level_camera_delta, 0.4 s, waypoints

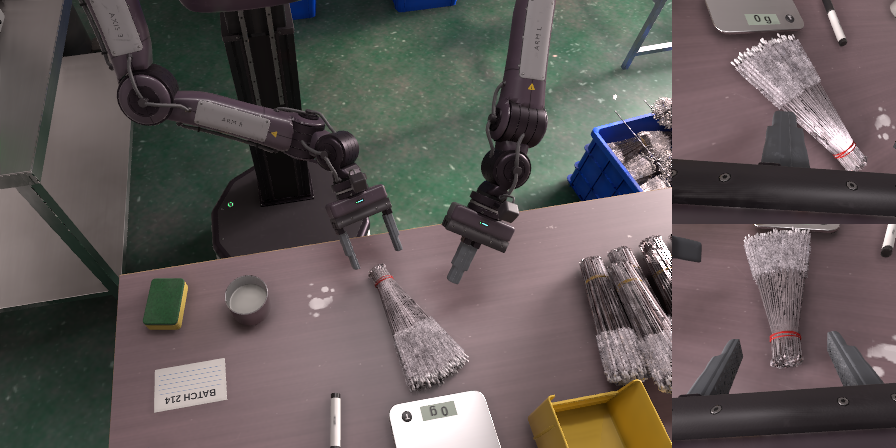R 56 861 484, 35 60 -72, -90 0 -43, 80. L 193 834 422, -39 63 -67, -92 -27 28, 0. Camera 931, -2 84 54, 100 2 0

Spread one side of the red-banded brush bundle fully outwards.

R504529491500499501500 L440518424500480500501
